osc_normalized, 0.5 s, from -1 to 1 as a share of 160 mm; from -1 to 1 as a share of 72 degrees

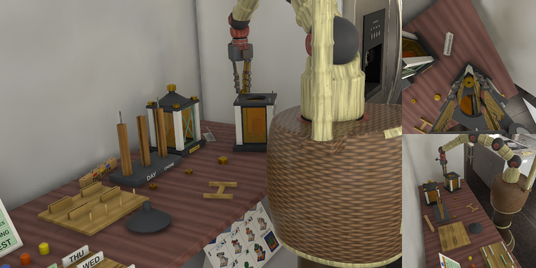R 641 -499 225, 0 0 -100, -44 -90 0, 25. Base. Camera -476 1175 697, 60 -74 -31, -79 -61 -7

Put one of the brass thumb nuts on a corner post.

[0.004, -0.004, -0.003, 0.000, 0.002, -0.007, 0.40, 0.000, 0.000, 0.000]
